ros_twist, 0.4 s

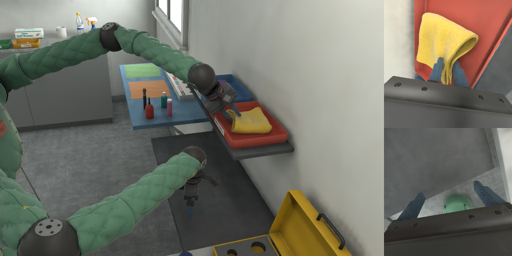R 790 -361 924, 3 10 -99, -30 -95 -10, 110. L 976 -243 1191, 63 0 -78, -78 0 -63, 23. Base. Camera 542 -1168 1767, 24 81 -53, 96 -27 4

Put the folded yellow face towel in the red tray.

right_twist: {linear: {x: -0.002, y: 0.001, z: 0.002}, angular: {x: 0.00, y: 0.00, z: 0.00}}
right_gripper: {position: 0.110}
left_twist: {linear: {x: -0.147, y: 0.000, z: 0.165}, angular: {x: 0.01, y: -0.01, z: 0.00}}
left_gripper: {position: 0.088}
cmd_vel: {linear: {x: 0.000, y: 0.000}, angular: {z: 0.000}}
